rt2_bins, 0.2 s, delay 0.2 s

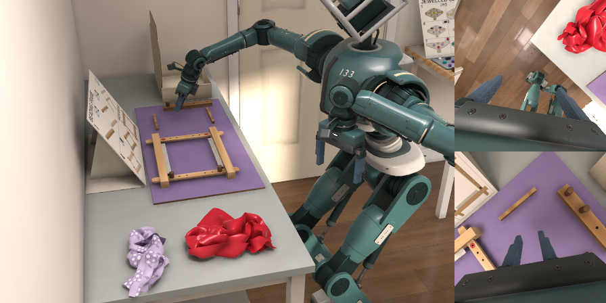R 482 -538 82, 32 -20 -93, -55 -83 -1, 32. L 298 337 247, -1 0 -100, 34 -94 0, 110. Base. Camera 951 1355 971, -29 -82 -49, -94 34 -2

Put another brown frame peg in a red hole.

0 117 94 123 127 129 122 179 128 128 128 128 128 128 0 128 128 128
